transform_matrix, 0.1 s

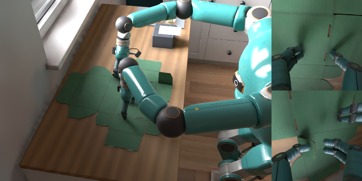R 644 -68 51, 2 37 -93, 6 93 37, 30, tips 0 -24 129, 12 23 130, -12 23 130. L 586 91 19, 5 -1 -100, 6 100 -1, 73, tips 0 44 145, 12 -46 146, -12 -44 146. Base. Camera 402 896 951, 13 -70 -71, -99 -17 -1
right matrix: -0.998 0.061 0.018 0.644 0.064 0.927 0.369 -0.068 0.006 0.370 -0.929 0.051; gripper: 0.030; thumb: 0.000 -0.024 0.129; index: 0.012 0.023 0.130; middle: -0.012 0.023 0.130
left matrix: -0.997 0.064 0.047 0.586 0.063 0.998 -0.012 0.091 -0.048 -0.009 -0.999 0.019; gripper: 0.073; thumb: 0.000 0.044 0.145; index: 0.012 -0.046 0.146; middle: -0.012 -0.044 0.146
base: 0.000 0.000 0.000

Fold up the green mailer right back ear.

right matrix: -0.998 0.059 0.023 0.646 0.063 0.898 0.435 -0.050 0.005 0.436 -0.900 0.035; gripper: 0.029; thumb: 0.000 -0.023 0.129; index: 0.012 0.023 0.131; middle: -0.012 0.023 0.131
left matrix: -0.997 0.064 0.045 0.585 0.064 0.998 0.003 0.094 -0.045 0.006 -0.999 0.009; gripper: 0.072; index: 0.012 -0.045 0.147; middle: -0.012 -0.044 0.147
